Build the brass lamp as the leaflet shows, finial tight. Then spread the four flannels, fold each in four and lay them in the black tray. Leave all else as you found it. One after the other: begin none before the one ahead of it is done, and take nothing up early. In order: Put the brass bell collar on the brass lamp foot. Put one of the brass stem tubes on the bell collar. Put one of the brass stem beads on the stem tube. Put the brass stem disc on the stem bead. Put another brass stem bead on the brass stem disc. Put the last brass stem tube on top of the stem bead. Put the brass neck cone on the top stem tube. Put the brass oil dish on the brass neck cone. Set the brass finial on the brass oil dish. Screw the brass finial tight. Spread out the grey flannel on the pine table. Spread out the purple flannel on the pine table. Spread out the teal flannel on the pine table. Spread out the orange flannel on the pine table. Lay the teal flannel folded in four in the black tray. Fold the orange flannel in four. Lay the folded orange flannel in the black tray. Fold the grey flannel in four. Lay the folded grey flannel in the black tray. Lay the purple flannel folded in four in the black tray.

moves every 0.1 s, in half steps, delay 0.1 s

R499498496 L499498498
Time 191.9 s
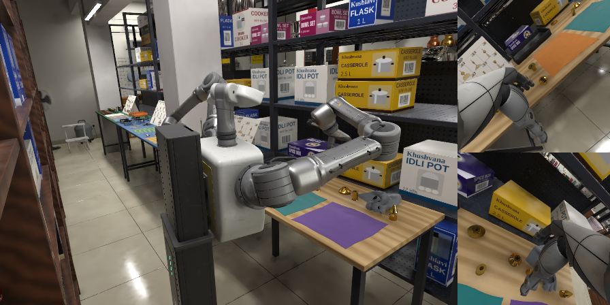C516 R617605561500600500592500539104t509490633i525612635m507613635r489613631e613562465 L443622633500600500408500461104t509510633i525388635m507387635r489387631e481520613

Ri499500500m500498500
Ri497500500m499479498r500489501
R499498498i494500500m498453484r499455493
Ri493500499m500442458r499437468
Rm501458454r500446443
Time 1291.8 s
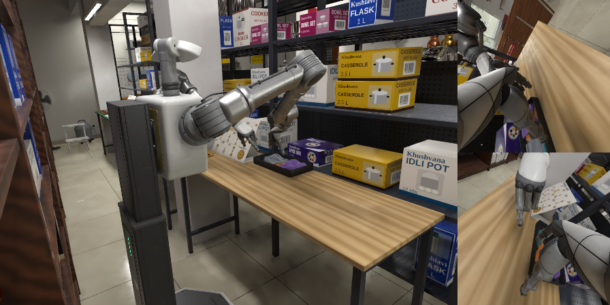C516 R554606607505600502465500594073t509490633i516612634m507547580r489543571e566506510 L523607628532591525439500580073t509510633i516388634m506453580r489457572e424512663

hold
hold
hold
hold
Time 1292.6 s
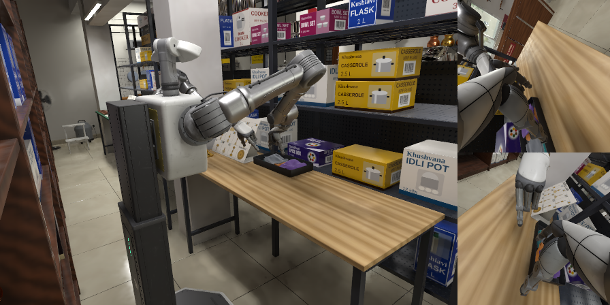C516 R554606607505600502465500594073t509490633i516612634m507547580r489543571e566506510 L523607628532591525439500580073t509510633i516388634m506453580r489457572e424512663

hold
hold
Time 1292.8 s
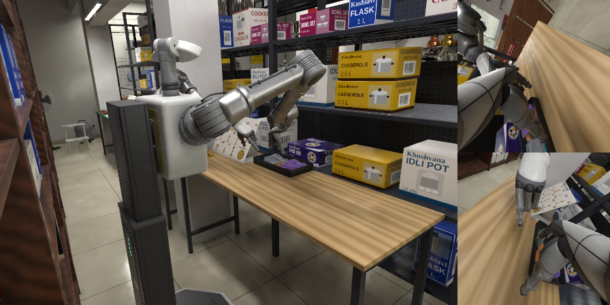C516 R554606607505600502465500594073t509490633i516612634m507547580r489543571e567506510 L523607628532591525439500580073t509510633i516388634m506453580r489457572e424512663

hold
hold
hold
hold
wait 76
done
